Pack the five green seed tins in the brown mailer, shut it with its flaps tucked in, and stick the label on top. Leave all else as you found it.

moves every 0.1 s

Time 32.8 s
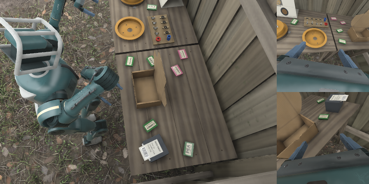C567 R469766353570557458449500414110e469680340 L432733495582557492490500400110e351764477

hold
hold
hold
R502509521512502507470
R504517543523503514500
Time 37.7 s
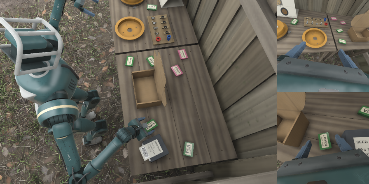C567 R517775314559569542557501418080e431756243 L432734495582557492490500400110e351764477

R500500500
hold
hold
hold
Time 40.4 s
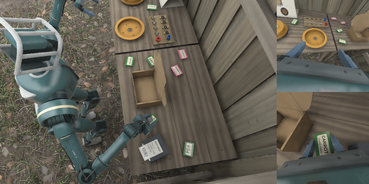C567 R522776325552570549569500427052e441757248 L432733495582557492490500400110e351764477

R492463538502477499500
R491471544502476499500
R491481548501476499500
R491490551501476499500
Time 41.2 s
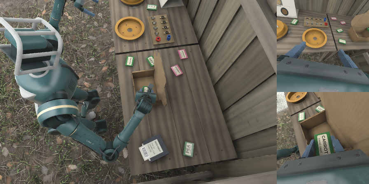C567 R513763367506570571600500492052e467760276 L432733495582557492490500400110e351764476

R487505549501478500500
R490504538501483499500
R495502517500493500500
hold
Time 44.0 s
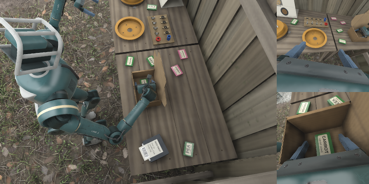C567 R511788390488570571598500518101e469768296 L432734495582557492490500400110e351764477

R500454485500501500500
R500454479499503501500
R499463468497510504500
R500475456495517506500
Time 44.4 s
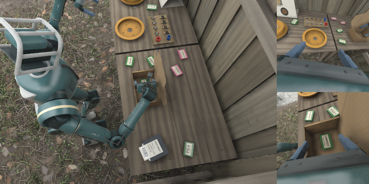C567 R511769380492571570600502510101e472761288 L432734496582557492490500400110e351764477

R503485450494522506500e489493462
R506491448493524506500e487492463
R511495447492524506500e487489465
R515498447492524505500
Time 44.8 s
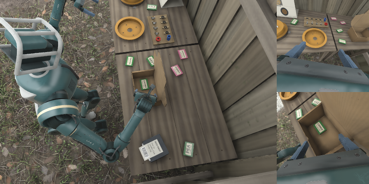C567 R514764357509578562596510474101e467757272 L432733495582557492490500400110e351764476

R521501448492525503500
R526503450492525502500
R530504452492524501500
R534506453493524500500
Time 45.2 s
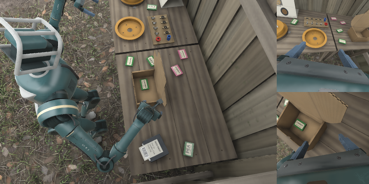C567 R525765335527585545579508439101e463751261 L432734495582557492490500400110e351764476

R537507456494524499500
R539508458495525497500
R541508460496525496500
R542508461497525496500
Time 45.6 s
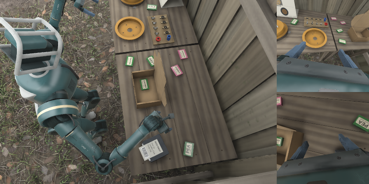C567 R542768316544586526550500413101e463749259 L432734495582557492490500400110e351764476

R543508463499525495500e507504510
R542508463500526495500
R541508462500526496500
R541507462501526496500
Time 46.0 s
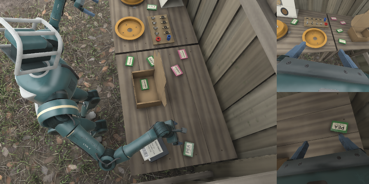C567 R561771299555583505513498401101e467749265 L432733495582557492490500400110e351764477

R539507461501526496500
R535507463501524497500
R522504478501515498500
R507502494
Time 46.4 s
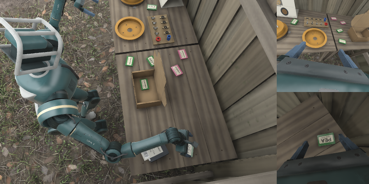C567 R575774284557581488480500402101e473747273 L432734495582557492490500400110e351764477

hold
R500500501
R502502500
R507514497500501500500
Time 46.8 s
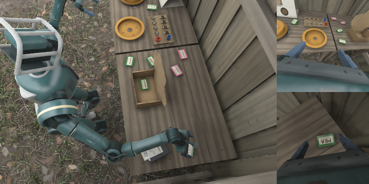C567 R576774284558581488479500402101e473747273 L432733495582557492490500400110e351764477

R512527493500502500500
R513532492499503500500
R511530493
R507524497500501500500
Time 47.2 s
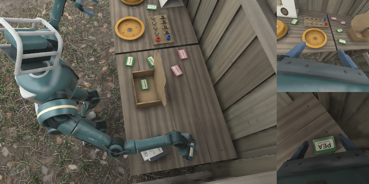C567 R581787281557581486476500403101e475748279 L432734495582557492490500400110e351764477

R502517499
R500509500e500500499
Re500498497
R500500499
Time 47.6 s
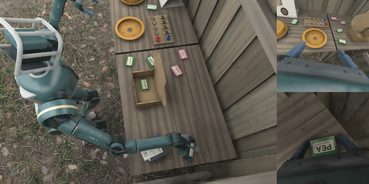C567 R582792280557581486476500403101e476748279 L432734495582557492490500400110e351764477

hold
R500500500500500500470
hold
hold
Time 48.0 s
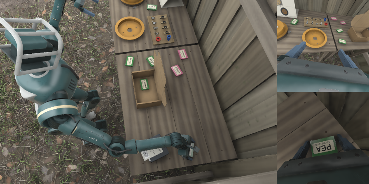C567 R582792280557581486476500403087e476748279 L432733495582557492490500400110e351764477

hold
hold
hold
R499498501500500500491
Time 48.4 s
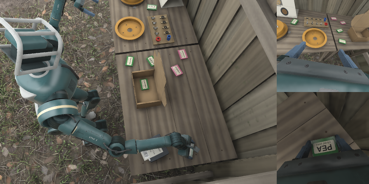C567 R582791280557581486476500403079e476748279 L432733495582557492490500400110e351764477

R495484505500497500500
R490470511500493501500
R481469523500486502500
R472476533499481502500
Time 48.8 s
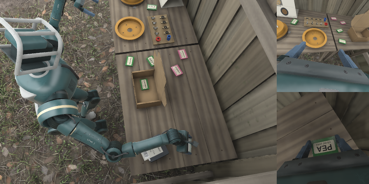C567 R575780288557582494491499400079e473748273 L432734495582557492490500400110e351764477

R466481536499478501500
R465482536501477501500
R464483535501477500500
R463483535501477500500
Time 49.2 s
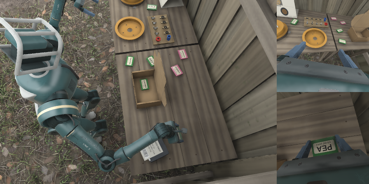C567 R559773303556582513525498403079e466748262 L432734495582557492490500400110e351764477

R461484534501478500500
R460485533501478499500
R460487534501477499500
R460488535501477500500
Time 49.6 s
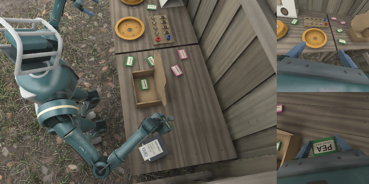C567 R541766318549581532556499417079e460746255 L432733495582557492490500400110e351764477

R461491536501477501500
R462493539500476502500
R465495542500475502500
R469496545500475501500
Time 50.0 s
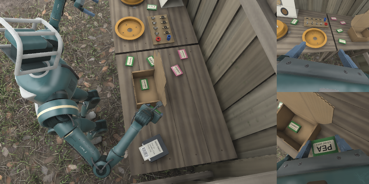C567 R525764335533582547582500443079e461746256 L432733495582557492490500400110e351764477

R472498547500476501500
R476499548501476501500
R480501549501477501500
R483502550501477501500
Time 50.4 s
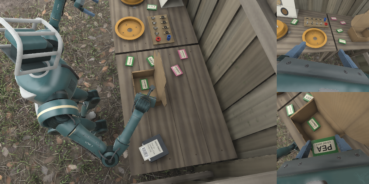C567 R514764357513582555597501476079e468750268 L432733495582557492490500400110e351764477

R486503551501477500500
R489503551501478499500
R491504550501478499500
R493504547502480499500e512503545
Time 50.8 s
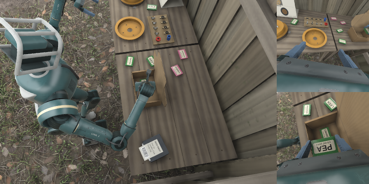C567 R509765379493581558599501511079e477752287 L432733495582557492490500400110e351764477

R496502529502488499500
hold
R500500499500500500500
hold
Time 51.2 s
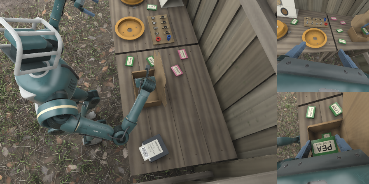C567 R509766384490581558598500517079e478753294 L432733495582557492490500400110e351764476

R501503501
R503517507500500500500
R505533514500499500500
R506540517
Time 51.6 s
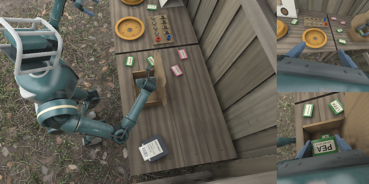C567 R510775388489581558598500519079e477755296 L432734495582557492490500400110e351764476

R506538515
R503531509500499500500
R501522503
R500512501
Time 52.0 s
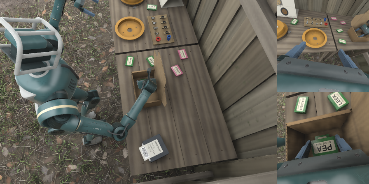C567 R511788392488581558598500520079e475759300 L432733495582557492490500400110e351764476

R500503500
hold
hold
R500500500500500500516 L512510485500500501491
R500497499 L524520470500500502500
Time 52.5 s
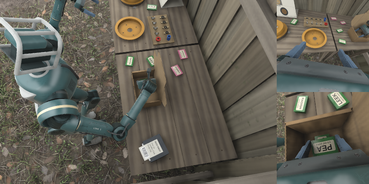C567 R511788392488581557598500520080e475760300 L434735493582557492490500401104e351764476

R500483496 L528524466501500503500
R500466492 L527523466501500503500
R498456486501501501500 L527523466500500503500
R497456479503502504500 L527523466500500503500
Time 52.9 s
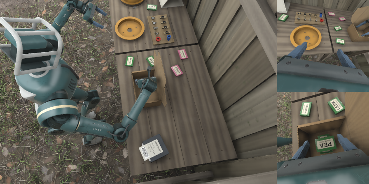C567 R511775388489581558598500519095e477755297 L447746478579561492490500401101e352766475

R491462471508504510500 L528523465500500503500
R486468465512507515500e487508465 L528523465501500502500
R483474461516507515500e478514460 L527523466501500502500e519501505
R483477459519506513500 L527523466500500503500e526504502
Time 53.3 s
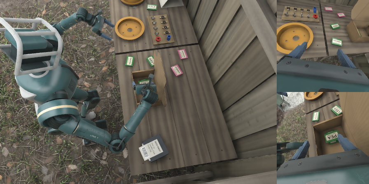C567 R506760373481567572598516511095e472757282 L459756462576564492490500401101e358766477

R484480458519504508500 L528523466500500503500e531507499
R484483456516503502500 L528523466501500502500e534512494
R485490454508503496500 L528523466501500502500e537516488
R486496452501502490500 L527523466501500503500e537518483
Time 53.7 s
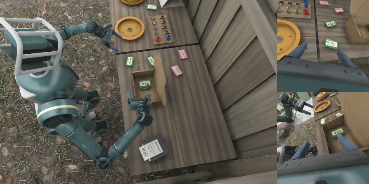C567 R499753354483549586598518509095e458759262 L471766447574567492489500401101e373771475

R487500451496501486500 L527523466500501503500
R489502454493501486500 L525521468500501502500
R493502472494501491500 L515513480
L505504493500500501500
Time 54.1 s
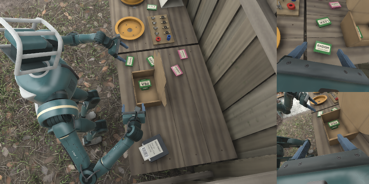C567 R494753336494557582600500507095e444751246 L481774434572569492489500401101e385777467

R500501499
L500500501500500500500
hold
L502503500
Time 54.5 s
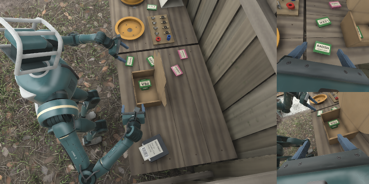C567 R494753335494557582600500507095e444751246 L482774434571570492489500401101e386776467

L514518497500501500500
L525534494500503500500
L521536495
L510530497
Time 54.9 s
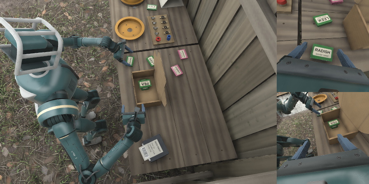C567 R494753335494557582600500507095e444751246 L490786433571570490486500401101e387779463

L503517498
hold
hold
hold
L500500501500500500470
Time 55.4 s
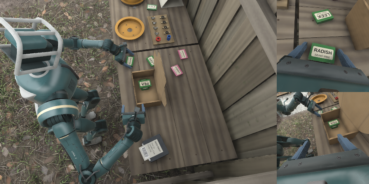C567 R494753335494557582600500507095e444751246 L490790432571570490486500401101e386780462

hold
hold
hold
hold
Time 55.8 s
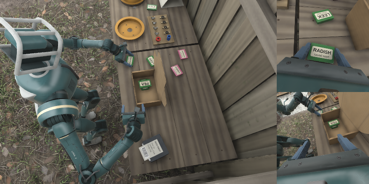C567 R494753335494557582600500507095e444751246 L490790432571570490486500401079e386780462

hold
L502489498500502500500
L505470495500506500492
L509458489500512500500
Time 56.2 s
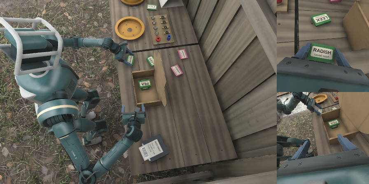C567 R494753335494557582600500507095e444751246 L491784431571569487482500402079e390778463

L515456481500520500500
L517462475500523500500
L515469471499522499500
L513478467498520499500
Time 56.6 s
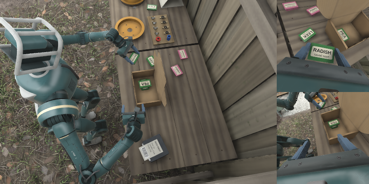C567 R494753335494557582600500507095e444751246 L498768421564569466452500412079e405770465

L511485464499520499500
L512491460500520499500
L513495457500521500500e530492478
L512498457501521500500e530491476
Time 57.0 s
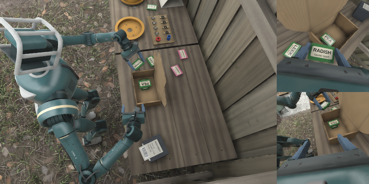C567 R494753335494557582600500507095e444751246 L504763403550569447427500431079e418765458

L511500460501520500500e527490477
L510502460501519501500
L510503458500520501500
R500500500 L511504456500522501500
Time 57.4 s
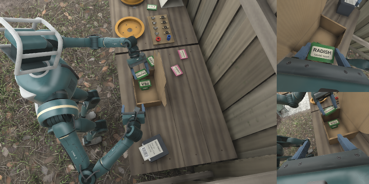C567 R494753335494557582600500507095e444751246 L508764385531570436410500457079e431760447

L510505455499522500500
L507504465499517500500
L503501484499508500500
hold
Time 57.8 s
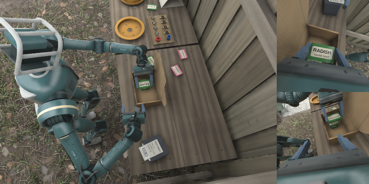C567 R494753335494557582600500507095e444751246 L512765370513570430402500481079e439753435

hold
hold
L503515493
L507529486500501500500
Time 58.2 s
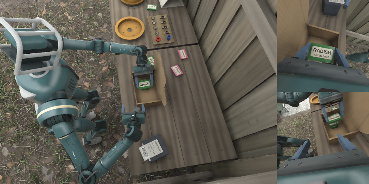C567 R494753335494557582600500507095e444751246 L512768369513569429402499481079e439754435

L508534483
L508533484
L507532485
L506530487500501499500
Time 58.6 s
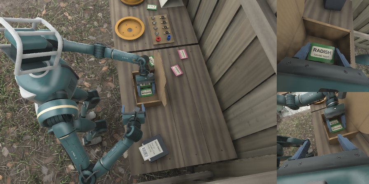C567 R494753335494557582600500507095e444751246 L516782362513569429402499482079e439756427

L503524492
L501517498
L500509500
hold
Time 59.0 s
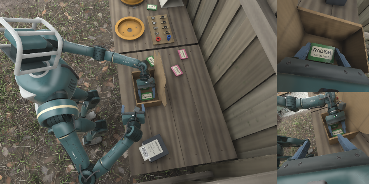C567 R494753335494557582600500507095e444751246 L517790360513569429401501483079e439757424

hold
L500503501500500501516
hold
hold
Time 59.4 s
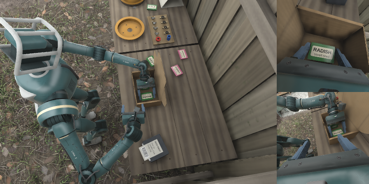C567 R494753335494557582600500507095e444751246 L517791360513569429401501483087e439757424

hold
L499497501
L498482503e501498503
L497465507e502495509
